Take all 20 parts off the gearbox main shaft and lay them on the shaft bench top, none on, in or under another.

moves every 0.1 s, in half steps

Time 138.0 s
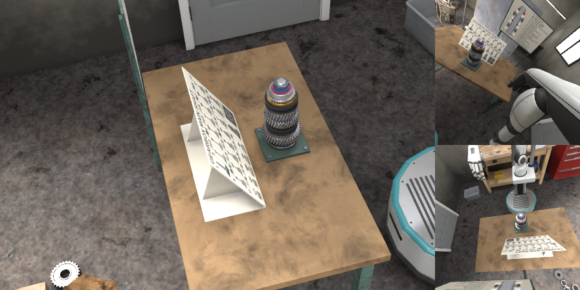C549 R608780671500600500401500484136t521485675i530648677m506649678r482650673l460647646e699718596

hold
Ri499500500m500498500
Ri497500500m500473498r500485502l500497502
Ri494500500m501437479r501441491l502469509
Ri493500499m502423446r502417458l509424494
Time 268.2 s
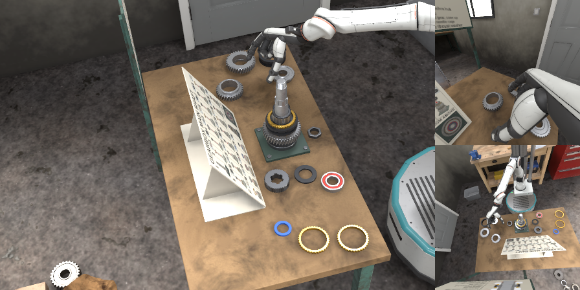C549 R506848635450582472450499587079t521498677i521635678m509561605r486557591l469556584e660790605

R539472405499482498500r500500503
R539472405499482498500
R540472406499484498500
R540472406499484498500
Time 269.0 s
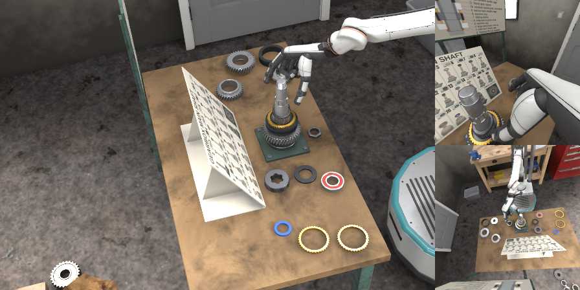C549 R523837593457582462433499574079t521498677i521635678m509561605r486557593l470556585e679783597

R503522420
R489534439
R485534461
R489522481
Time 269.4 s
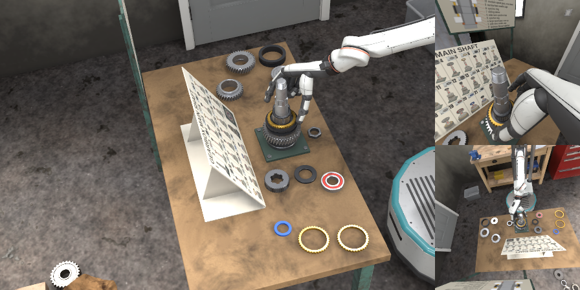C549 R522844579459582461431500572079t521498677i521635678m509561605r486557593l470556585e677784595

R497508493
R500502500
hold
hold
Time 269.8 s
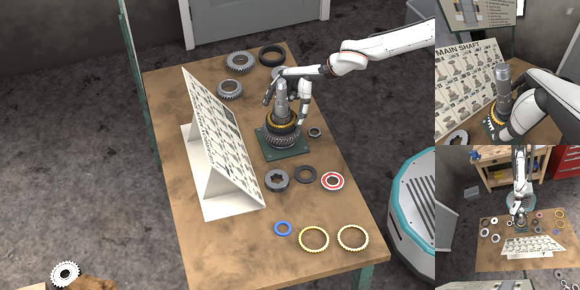C549 R521845578459582460431500572079t521498677i521635678m509561605r486557593l470556585e676784595

Rt500501500i500498500
Rt500507500i500492500
Rt500510500i500489500
Rt500510500i500489500
Rt500509500i500489500
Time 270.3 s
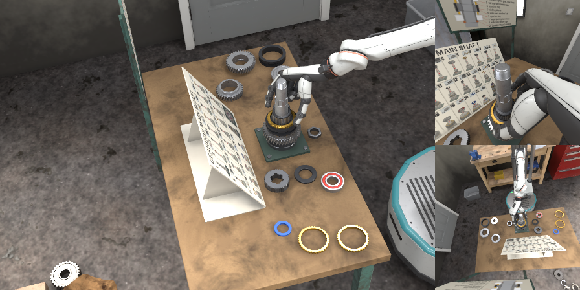C549 R521845578459582460431500572066t521506677i521625678m509561605r486557593l470556585e676784595

Rt500509500i500489500
Rt500509500i500489500
Rt500509500i500488500
Rt500509500i500488500
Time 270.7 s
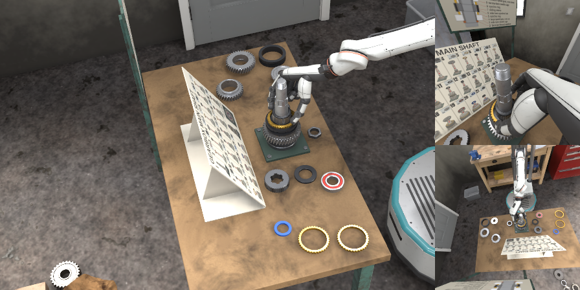C549 R521845578459582460431500572046t521518677i521610678m509561605r486557593l470556585e676784595

Rt500509500i500487500
Rt500510500i500499500
Rt500511500
Rt501504499i501491498
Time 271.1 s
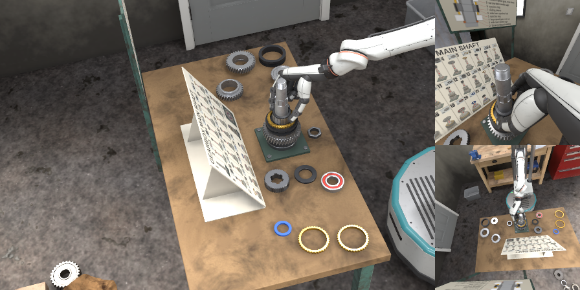C549 R521845578459582460431500572034t521528677i521605679m509561605r486557593l470556585e676784595

Rt501514497i502476495m500500497r500501497l500500497
Rt502524494i504464491m500500495r500500496l501500496
Rt502531492i504464490r500500496
Rt503533492i505465490m500500495r500500496l501501496
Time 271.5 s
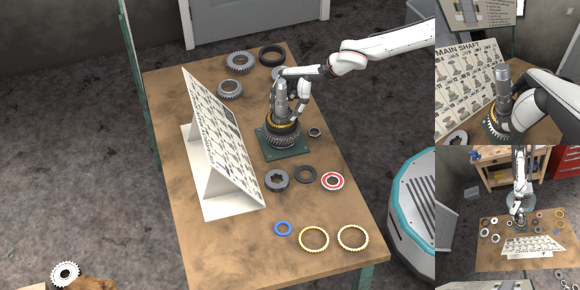C549 R521845578459582460431500572033t521527677i521601678m509561601r486557590l470556581e676784595

Rm500500496r500500496
Rm500500496r500501496l501501497
Rt502532492m500500496r500501496l500501497
Rm500500496r500501496l500501497
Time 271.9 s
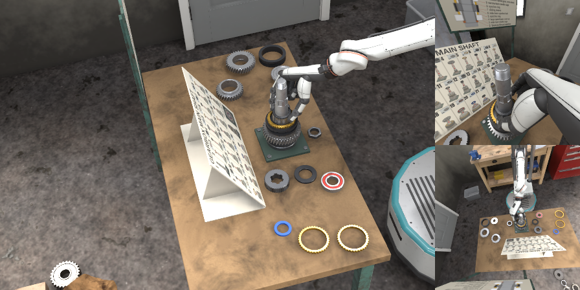C549 R521845579459582460431500572032t522528677i522601678m509561595r486558585l470557577e676784595

R504494498m500500496r500501496l500501497
R504474498m500501496l500501497
R502448499r499502498
R503414501
